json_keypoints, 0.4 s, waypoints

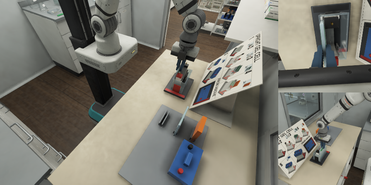R 529 -8 127, 0 0 -100, 100 -1 0, 6. Base. Camera 619 -564 550, -33 56 -76, 86 51 0
{"arm": {"points": [529.2, -7.2, 246.6, 515.8, -7.4, 126.7, 541.8, -7.7, 126.6]}, "base": [0.0, 0.0, 0.000]}

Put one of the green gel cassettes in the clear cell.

{"arm": {"points": [528.9, -8.0, 228.6, 518.6, -8.3, 108.7, 538.6, -8.5, 108.6]}, "base": [-0.1, 0.0, 0.000]}
